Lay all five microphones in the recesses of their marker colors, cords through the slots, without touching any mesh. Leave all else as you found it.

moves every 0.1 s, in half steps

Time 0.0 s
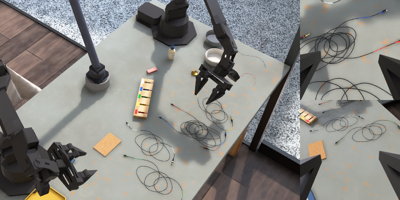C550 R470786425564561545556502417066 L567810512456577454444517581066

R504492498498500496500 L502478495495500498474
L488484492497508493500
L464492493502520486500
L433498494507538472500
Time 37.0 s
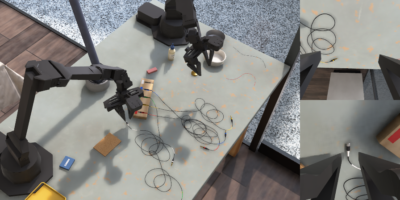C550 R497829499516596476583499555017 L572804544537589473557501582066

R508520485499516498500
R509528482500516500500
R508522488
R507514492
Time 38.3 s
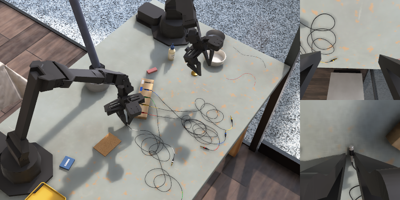C550 R497834496513596474587501549010 L572804544537589473557501582066

R511496499503502497497
hold
R511496499502502495497
R513492500503502497500
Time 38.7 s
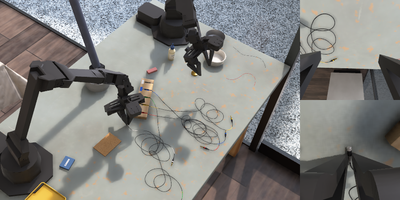C550 R497834496514596475587500549004 L572804544537589473557501582066

R525478502504498498500
R542460505504494500506
R576448511509482500500
R601444519513472500500
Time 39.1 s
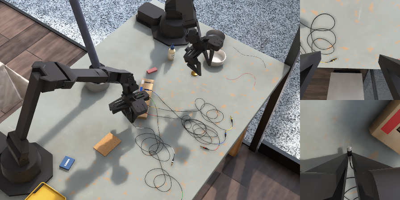C550 R503830497513596477583501555004 L572804544537589473557501582066

R616450532519466502500
R615456548521462501500
R601462574524460500500
R582468601524458495500
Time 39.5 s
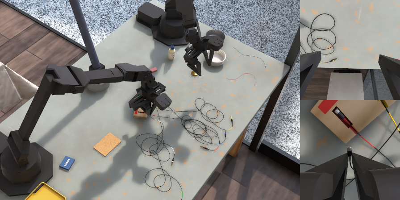C550 R519826505514599490569497572004 L572804544537589473557501582066

R566472617527458492500
R553474623528458489500
R539474627528458489500
R531474629528458489500
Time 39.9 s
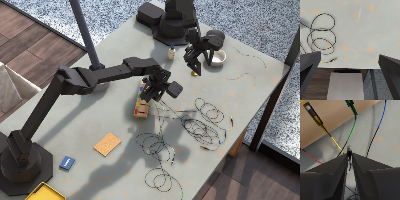C550 R527825522517598507551485585004 L572804544537589473557501582066

R520476629525458493500
R510478630522456496500
R491480623517458503500
R474482611512460508500
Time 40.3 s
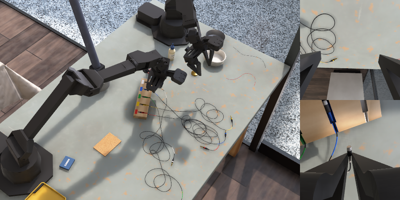C550 R527825540512597520530477593004 L572804544537589473557501582066

R463484588508466512500
R458484561505472511500
R461488536502480510500
R469490519501486506500
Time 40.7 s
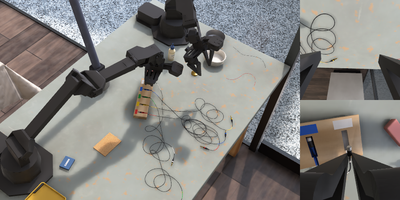C550 R520827549501598521518479596004 L572804544537589473557501582066

R483488510502492504500
hold
hold
hold
R502472508504498494500
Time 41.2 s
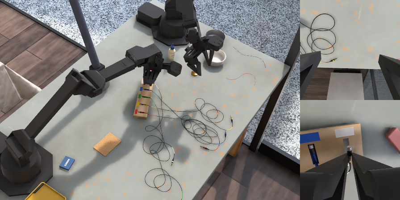C550 R519827549499598521517480596004 L572804544537589473557501582066

R502462510505498491500
R502464510504498489500
R501462511
R501458511
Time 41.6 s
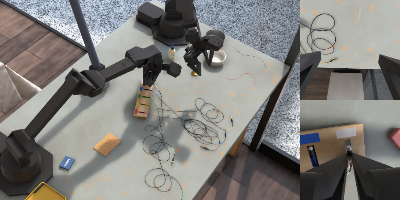C550 R519829549499598520517480597004 L572804544537589473557501582066

hold
hold
R505450511
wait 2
R505450511507498492510
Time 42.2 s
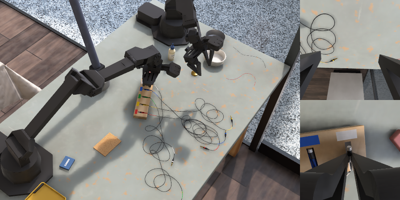C550 R518830549500598520517481597004 L572804544537589473557501582066

R505450511507498492509
hold
hold
hold
